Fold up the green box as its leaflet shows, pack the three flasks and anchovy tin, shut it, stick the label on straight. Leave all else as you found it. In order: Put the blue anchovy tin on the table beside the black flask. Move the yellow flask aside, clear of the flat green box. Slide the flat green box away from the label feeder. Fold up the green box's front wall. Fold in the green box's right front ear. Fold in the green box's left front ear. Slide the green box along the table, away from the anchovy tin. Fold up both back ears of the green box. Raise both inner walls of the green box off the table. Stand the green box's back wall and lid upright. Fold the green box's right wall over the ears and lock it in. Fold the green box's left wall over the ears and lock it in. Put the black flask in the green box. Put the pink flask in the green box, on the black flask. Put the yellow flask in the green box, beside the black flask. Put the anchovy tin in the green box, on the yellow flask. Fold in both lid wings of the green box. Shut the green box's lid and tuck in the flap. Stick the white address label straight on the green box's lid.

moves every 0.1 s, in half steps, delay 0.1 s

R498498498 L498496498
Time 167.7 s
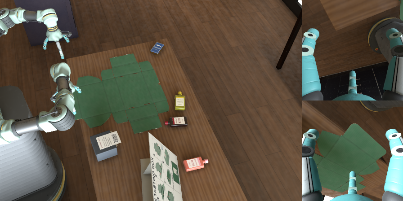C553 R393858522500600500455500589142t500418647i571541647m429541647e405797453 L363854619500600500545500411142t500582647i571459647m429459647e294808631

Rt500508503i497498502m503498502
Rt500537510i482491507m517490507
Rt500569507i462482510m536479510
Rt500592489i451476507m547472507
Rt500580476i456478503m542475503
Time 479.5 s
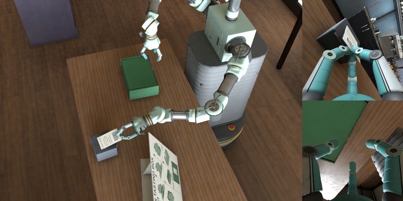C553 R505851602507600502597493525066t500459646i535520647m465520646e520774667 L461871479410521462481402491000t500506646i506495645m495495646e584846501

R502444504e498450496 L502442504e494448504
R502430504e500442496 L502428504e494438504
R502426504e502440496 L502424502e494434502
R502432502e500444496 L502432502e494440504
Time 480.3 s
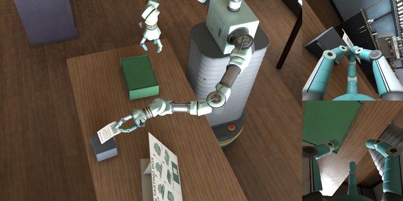C553 R505833602507600502597493525066t500459646i535520647m465520646e520757667 L461853479410521462481402491000t500506646i506495645m495495646e584829500

R502440504e498448496 L502438504e494444504
R502444504e496450496 L502442504e492446505
R502444504e496450496 L502440502e492446505
R502442502e496448496 L502440502e494444506
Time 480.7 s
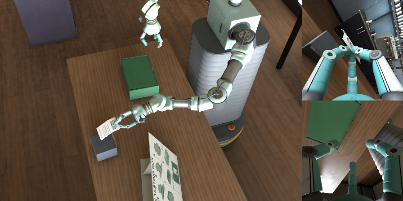C553 R505824602507600502597493525066t500459646i535520647m465520646e520748667 L461844479410521462481402491000t500506646i506495645m495495646e584820500

R502438502e498446494 L502436502e494442504
R502440502e498448494 L502438504e494444504
R504444502e498450494 L502442504e494446506
R504452504e494454496 L502450504e491452507
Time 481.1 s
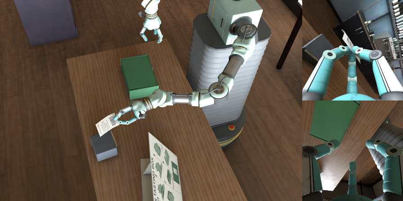C553 R505814602507600502597493525066t500459646i535520647m465520646e520737667 L461834479410521462481402491000t500506646i506495645m495495646e584809500

R502464504e492464495 L502464502e491464507
Re494480496 Le491480507
hold
hold
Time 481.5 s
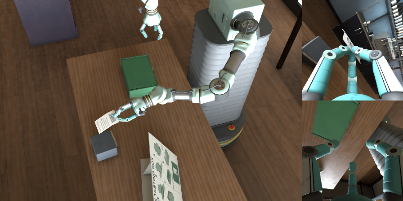C553 R505809602507600502597493525066t500459646i535520647m465520646e520732667 L461830479410521462481402491000t500506646i506495645m495495646e584804501

L502494504
hold
hold
R473522506498500504500t500501500i498499500m501499500 L517502545500502500500
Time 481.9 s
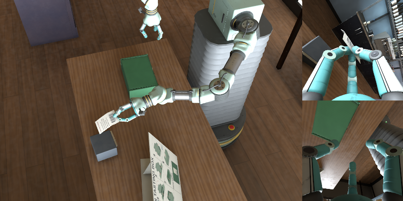C553 R505810602507600502597493525066t500459646i535520647m465520646e520732667 L461830479410521462481402491000t500506646i506495645m495495646e584804501

R443548512497500510500t500509500i491495500m509495500 L531512589
R417574516495500514500t500511500i489494500m510494500 L543520628500504500500
R406582517495500516500t500511500i489494500m510494500 L546522642500504500500
R402584519495498516500t500505500i499499499m504498500 L547522644500506500500
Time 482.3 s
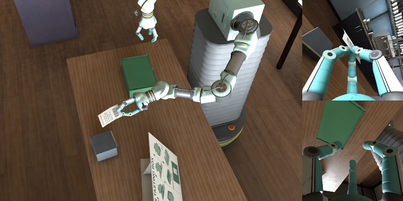C553 R497817603502600501597498525048t500468646i527516647m472516647e518736667 L465832491410522463480402491000t500506646i506495645m495495646e586807500

R402582519497498516500t500508498i489494496m511494496 L549522644
R404582517497498516500t500502500i497498500m503499500 L549524644500506498500
R404582517497500516500t500504501m503498501 L549524644
R405584515495500516500t500503499i496498499m504498499 L549524644500506498500
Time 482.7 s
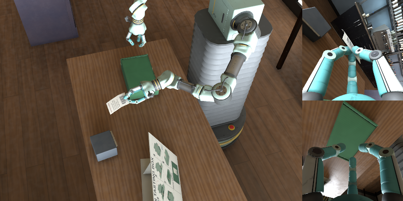C553 R481830605495600499597506526033t500474646i520512645m479512645e513746667 L472837513409522466479402492000t500506646i506495645m495495646e589814502

R408580517495500516500t500517493i480489489m520488489 L547524646e479552539
R433558513t500503499i496497499m504497499 L547522644500506500500
Rt500508498i490494496m510494496 L547522646
Rt500491504i511506506m488507506 L549524644500504500500
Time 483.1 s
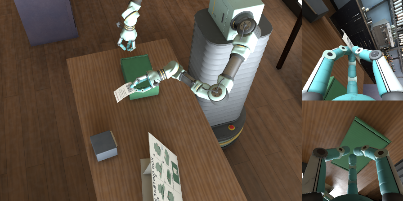C553 R467842607488599497596513525011t500483643i511506642m489506642e509757666 L479841536408523468478403492000t500506646i506495645m495495646e586822507

L549524644500504498500
R504496502500500502500i510506504 L550524642500504498500
L547524644500506498500
L547524644
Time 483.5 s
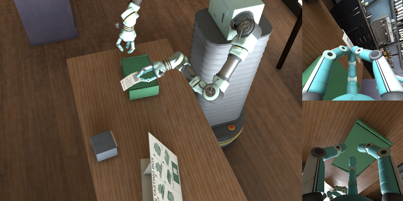C553 R466843607487599496596514525030t500476646i519511646m480512646e509758666 L487845558408524470477403493000t500506646i506495645m495495646e583833517

L547524644500506500500
R502498502 L549524644e482566605
L549524644500504500500
L549524644500504498500
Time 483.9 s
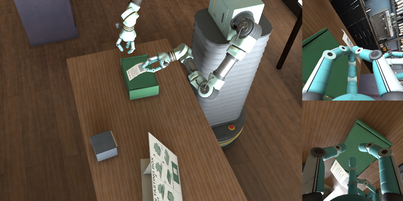C553 R466843608487599496596514525032t500476646i520512646m479512646e509758666 L494850581407524473477403493000t500506646i506496645m495495646e580845533

L546524636500506498500
L535516599
L520508556
hold
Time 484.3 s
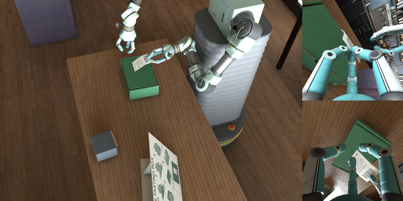C553 R466843608487599496596514525032t500476646i520512646m479512646e509758666 L501853600406525475476403494000t500506646i506495645m495495646e579854550

hold
hold
hold
hold
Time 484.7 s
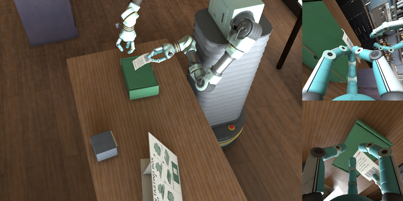C553 R466843608487599496596514525032t500476646i520512646m479512646e509758666 L501854602406525476476403494000t500506646i506495645m495495646e579855552

hold
R504494500 L504498498
hold
hold
